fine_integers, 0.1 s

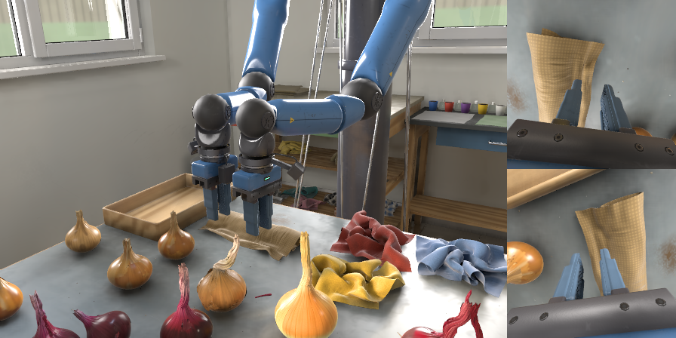R 594 -28 60, 0 1 -100, -100 9 0, 26. L 605 91 61, 0 0 -100, 100 -9 0, 29. Base. Camera 1262 589 452, -75 -58 -31, -60 80 -3
59413,-2818,6006,-21129,23191,75,2621,60461,9109,6086,23150,21210,-41,2901,0,0,0

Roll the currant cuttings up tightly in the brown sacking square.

59406,-2809,5998,-21131,23183,65,2621,60460,9105,6051,23149,21210,-32,2892,22,-4,-1
